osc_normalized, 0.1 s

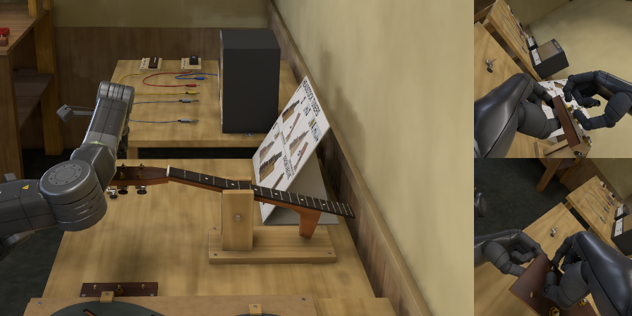R 470 59 194, 0 -1 -100, 1 100 -1, 7, tips 18 31 106, 18 63 108, 6 43 74, -10 40 66, -21 39 60. L 457 61 172, 95 -19 25, -19 -98 -2, 5, tips 15 -33 124, 15 -60 126, 7 -45 63, -10 -43 56, -22 -42 51. Base. Camera 295 -1468 865, 28 88 -39, 96 -30 2

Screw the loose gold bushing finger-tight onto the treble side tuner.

[-0.004, 0.004, 0.000, -0.002, 0.000, 0.340, 0.90, 0.000, 0.013, 0.000, 0.002, -0.016, -0.002, 0.000, 0.000, 0.000, 0.000, 0.000, 0.000, 0.000, 0.000, 0.000, 0.000, 0.000, 0.000, 0.000, 0.000, 0.000, 1.00, 0.000, 0.000, 0.000, 0.000, 0.000, 0.000, 0.000, 0.000, 0.000, 0.000, 0.000, 0.000, 0.000, 0.000, 0.000, 0.000, 0.000, 0.000]
